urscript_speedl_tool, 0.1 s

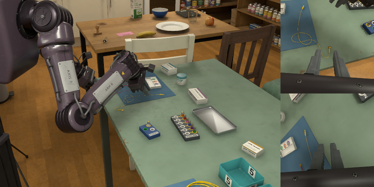R 20 634 1194, 42 83 37, -13 46 -88, 12. L -160 632 1205, 77 64 2, 3 0 -100, 24. Camera 731, -1 48 88, 100 2 0

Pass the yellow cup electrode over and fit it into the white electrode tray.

speedl(in_tool([0.033, -0.010, 0.003, 0.01, -0.09, 0.12]), a=5) # right
rq_move(227) # right
speedl(in_tool([-0.020, 0.036, 0.191, 0.00, 0.00, 0.00]), a=5) # left
rq_move(200) # left
